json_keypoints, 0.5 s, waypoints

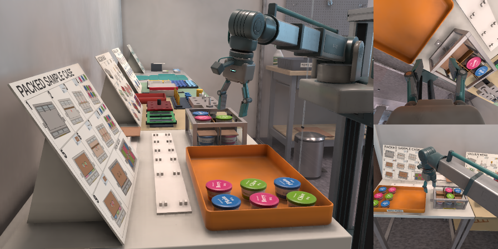R 603 472 137, 10 -11 -99, 66 -73 15, 60. Camera 832 1409 328, -11 -97 -24, -99 11 0
{"arm": {"points": [590.8, 485.3, 256.0, 576.7, 501.2, 131.4, 629.5, 442.7, 143.5]}}

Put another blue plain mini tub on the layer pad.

{"arm": {"points": [563.5, 676.5, 223.1, 541.5, 703.4, 101.5, 592.2, 641.8, 104.9]}}
